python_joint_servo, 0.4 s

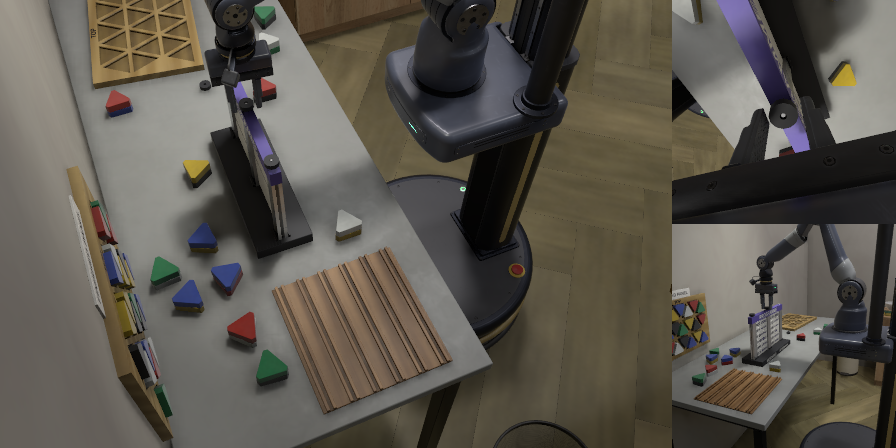R joints 1 31 91 1 57 96, 492 -5 258, 0 1 -100, 99 -12 0, 36. Torso joints 587. Base. Camera 676 913 1167, -21 -53 -82, -93 38 -1
arm.servo_j([0.016, 0.550, 1.592, 0.010, 1.002, 1.669])
arm.gripper.move(0.036)
torso.move(0.587)
base.move(0.000, 0.000, 0.000)

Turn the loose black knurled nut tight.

arm.servo_j([0.016, 0.547, 1.595, 0.010, 0.997, 0.775])
